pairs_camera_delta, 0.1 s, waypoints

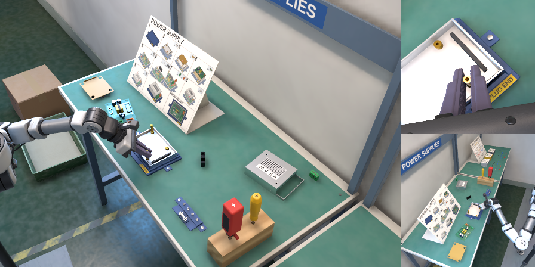R -183 67 1433, 67 49 56, 9 70 -71, 8. Base. Camera 1094, 0 -72 -70

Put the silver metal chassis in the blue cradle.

position x=+0 y=+3 z=+4 rotation rx=-0.3 ry=-0.3 rz=+0.2 grip=+12 | base forward=+0 left=+0 turn_left=+0.0
